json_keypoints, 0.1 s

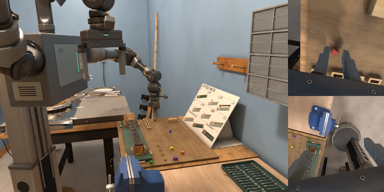R 382 -280 1343, 0 0 -100, -70 -72 0, 110. L 458 520 927, 0 0 -100, 27 -96 0, 26. Base. Camera 577 -877 1417, -13 96 -23, 99 13 -4
{"right": {"points": [381.7, -279.6, 1462.6, 426.9, -233.1, 1342.5, 336.1, -326.2, 1342.7]}, "left": {"points": [458.3, 520.2, 1046.8, 464.6, 497.9, 926.9, 452.2, 542.1, 926.8]}, "base": [0.0, 0.0, 0.000]}

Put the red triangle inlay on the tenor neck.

{"right": {"points": [381.7, -279.9, 1462.6, 426.8, -233.3, 1342.6, 336.1, -326.4, 1342.7]}, "left": {"points": [457.8, 519.9, 1034.9, 464.1, 497.6, 915.0, 451.8, 541.8, 914.9]}}
